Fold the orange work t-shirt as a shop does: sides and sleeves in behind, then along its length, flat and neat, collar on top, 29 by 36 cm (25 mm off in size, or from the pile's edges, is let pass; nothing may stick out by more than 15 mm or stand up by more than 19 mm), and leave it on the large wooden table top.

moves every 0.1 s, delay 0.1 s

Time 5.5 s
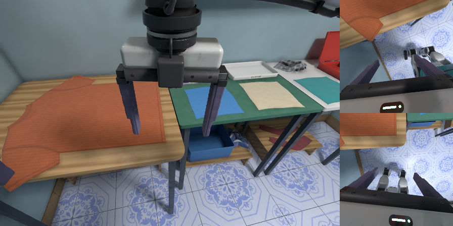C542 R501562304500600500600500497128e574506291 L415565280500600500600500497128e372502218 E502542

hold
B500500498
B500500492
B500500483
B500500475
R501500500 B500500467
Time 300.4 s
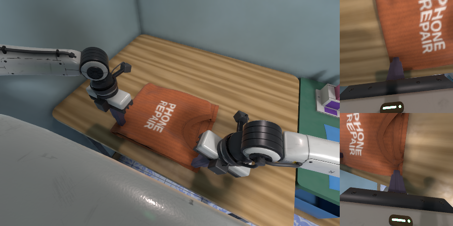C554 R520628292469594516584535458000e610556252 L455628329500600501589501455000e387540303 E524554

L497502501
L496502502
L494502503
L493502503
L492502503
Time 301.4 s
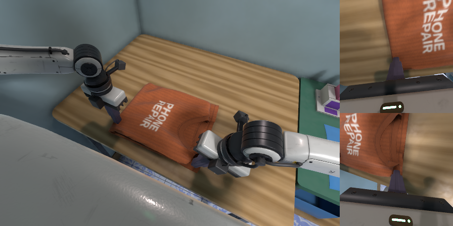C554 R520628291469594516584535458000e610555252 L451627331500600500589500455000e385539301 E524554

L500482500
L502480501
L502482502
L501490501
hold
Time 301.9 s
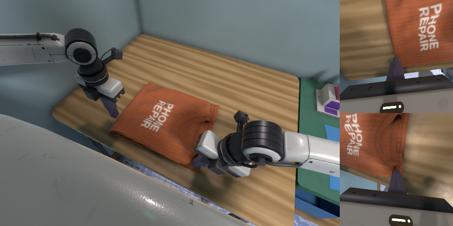C554 R520628291469594516584535458000e610555252 L451618331500600501589500455000e384537299 E524554

L500500500
hold
L500500501500500500510
R502500499 L500497502
R502495499 L500493505500500500518
R502489499 L500490507
R502484500 L500488509500500500512
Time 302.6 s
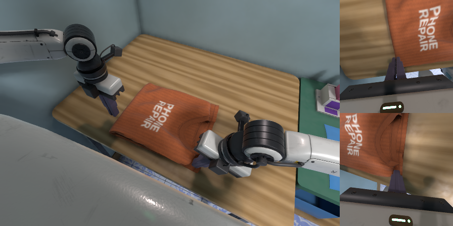C554 R521627291469594515584534458000e610555252 L450616332500600500589500455015e384537299 E524554

R503483500 L500486510
R505483500500500501512 L500485512500499500508
R510483504 L500485514e504494506
R515484507500500501524 L501484515500500500509
R520484511 L501485516
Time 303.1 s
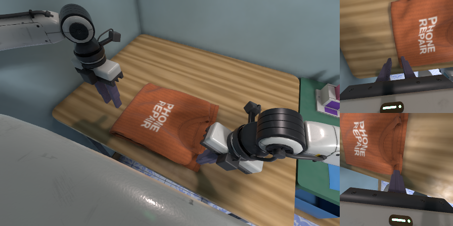C554 R524618292469594515584535458000e613550251 L450608338500600500590500456035e385535301 E524554

R523485514501500501516 L501487518499500500509
R524486517 L501489519499500499500
R524487519500499501512 L502489520500500498509
R523488519500500501500 L502490520499500498500
R521489518501500501512 L503492521499500498509
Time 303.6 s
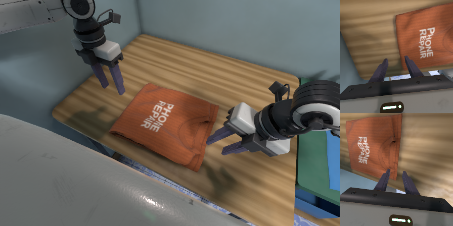C554 R537609301467593516583537459047e620544244 L451600349502600499590498456062e390533306 E524554

R519490519501500502500 L504493522499500498500
R518491519501500502511 L504493521499500498500
R518492519 L503494520
R517493518 L503495519500500498500
R514494517501500501500 L504496518500500498500
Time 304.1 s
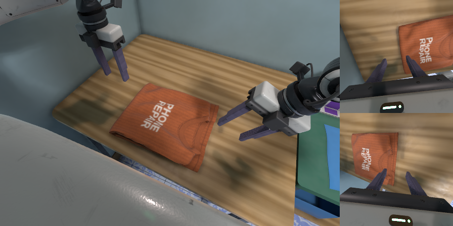C554 R547604310464592517582540459070e621543242 L453597359505600496590494456071e394533310 E524554

R513495516 L504497517499500498500
R512497515e499500502 L504498515e510496507
R509497513501501501500e498497504 L502499513500500499500
R507497511 L502499511
R506498508 L502500509
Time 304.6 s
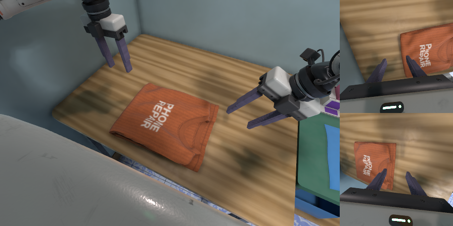C554 R553602319463591518581542459070e620542244 L454595368509600495589490456071e400532314 E524554

R503500505
R501500502
hold
hold
R502497495500500499504 L499498497500499499504
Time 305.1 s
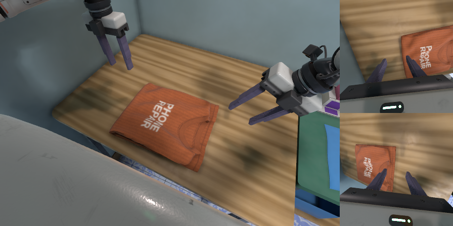C554 R555601321462591519581542459070e620541245 L455595371509600495589490456071e402532316 E524554

R503494490500500498507 L499495494501499499507
R503490485501500497500 L498492490502500499500
R504487481501501496511 L498490487503500500511
R506484477500501496500 L497488485503500500500
R507483474500501495504 L497487483503500499504
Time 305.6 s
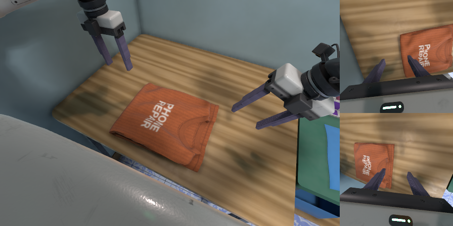C554 R556597315467592520583539459081e622538240 L454592366510600498589491456082e397531312 E524554

R507482473501501494500 L497486481503500499500
R507481471501501494504 L496485480503500499503
R507480470500501494500 L496484480504500499500
R507480470500501494500 L497485480504499499500
R507481471500500495500 L497486481503499499500
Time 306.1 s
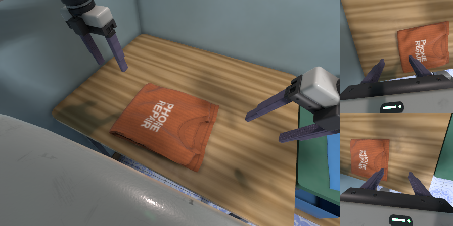C554 R561587300477595523586530458089e627532230 L452584356511599506589493456089e388530304 E524554

R507482474500500495500 L497486483502500499500
R506484477500501495500 L497487485502500499500
R505487480500501496500 L497490486502500500500
R504490484500500497500 L498492489502500500500
R503492488500500497500e501491493 L499494492
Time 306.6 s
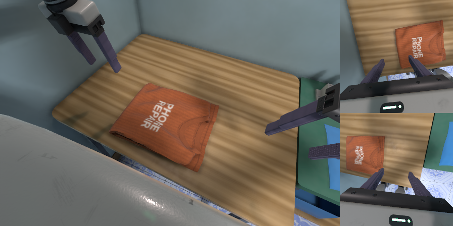C554 R565577285487596525587523457089e630526221 L451576346512598513590494456089e382530297 E524554

R501496493
R500499498 L500500499500500500500
hold
L500500500
hold
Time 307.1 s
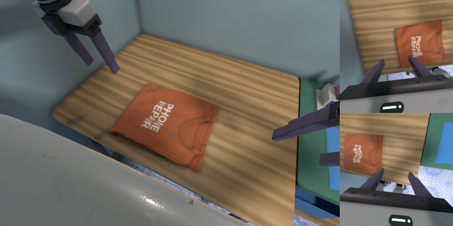C554 R565575283489596525588521457089e630525220 L451575345513598513590495456089e381530296 E524554

hold
hold
hold
hold
hold
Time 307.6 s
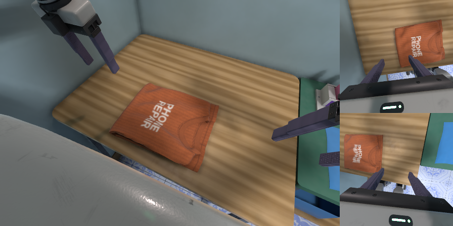C554 R565575283489596525588521457089e630525220 L451575345513598513590494456089e381530296 E524554

hold
hold
hold
hold
hold
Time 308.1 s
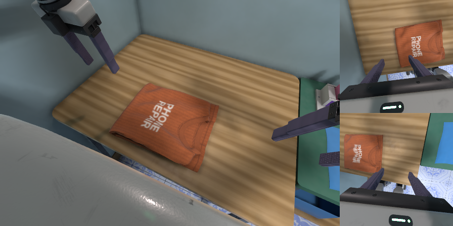C554 R565575283489596525588521457089e630525220 L451575345513598513590494456089e381530296 E524554

done
